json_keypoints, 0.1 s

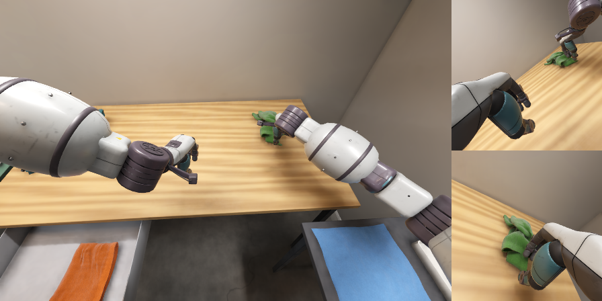R 776 -236 890, 10 -3 -99, 95 -30 11, 36, tips 21 30 153, 30 86 155, 6 87 155. L 542 121 994, 20 -4 -98, -97 16 -21, 30, tips 21 -33 153, 30 -83 154, 6 -84 154. Base. Head 0 49. Camera 159 0 1498, 66 0 -75, 0 -100 0
{"right": {"points": [763.7, -232.7, 1009.2, 749.5, -227.8, 886.9, 802.6, -244.5, 892.9], "thumb": [21.2, 30.0, 153.4], "index": [29.9, 86.2, 154.7], "middle": [5.9, 86.8, 154.6]}, "left": {"points": [517.7, 125.5, 1111.1, 517.7, 124.7, 988.5, 566.3, 116.7, 998.9], "thumb": [21.5, -32.7, 153.0], "index": [30.0, -83.4, 154.3], "middle": [5.7, -83.5, 154.5]}, "base": [0.0, 0.0, 0.000], "head": [0.000, 0.851]}

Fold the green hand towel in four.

{"right": {"points": [764.6, -231.9, 1004.3, 749.1, -227.2, 882.1, 802.7, -243.1, 887.6], "thumb": [21.0, 29.7, 153.7], "index": [29.8, 85.7, 154.9], "middle": [5.8, 87.2, 154.1]}, "left": {"points": [517.6, 125.4, 1111.3, 517.5, 124.6, 988.6, 566.2, 116.6, 999.0], "thumb": [21.6, -32.6, 153.0]}, "base": [-0.1, 0.1, 0.000]}
